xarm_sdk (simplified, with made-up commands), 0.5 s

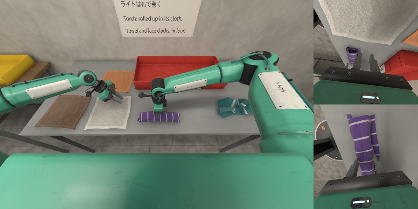R 455 -7 67, -5 0 -100, 100 1 -5, 46. L 521 225 111, 1 -53 -85, 100 1 0, 24. Base. Head 0 55. Camera 127 2 627, 57 0 -82, 0 -100 0
right.set_servo_cartesian([455.2, -7.0, 67.2, -177.3, 0.1, 90.5])
right.set_gripper_position(355)
left.set_servo_cartesian([521.1, 225.4, 111.1, 179.7, 32.0, 90.5])
left.set_gripper_position(184)
base.move(0.0, 0.0, 0.0)
head.move(0.0, 55.0)

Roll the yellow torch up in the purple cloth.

right.set_servo_cartesian([453.6, -7.7, 66.1, -179.7, 0.1, 90.5])
left.set_servo_cartesian([521.1, 225.4, 110.7, 179.7, 32.0, 90.5])
base.move(0.0, 0.1, 0.0)
